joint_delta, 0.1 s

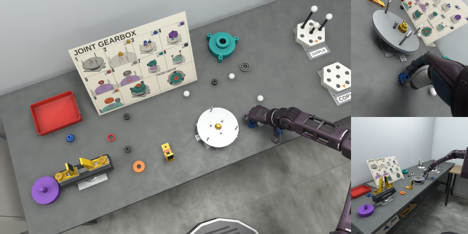R joints 85 50 -117 83 101 -23 -14, 556 -214 25, 0 0 -100, 77 64 0, 11, tips 13 26 105, 20 48 106, 6 49 106, -9 34 55, -18 33 50. Torso joints 676. Base. Camera 281 173 1207, 31 -9 -95, -29 -96 0

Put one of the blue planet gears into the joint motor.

R500500500500500500500489t501514495i499496498m499495497r500500498l501500498
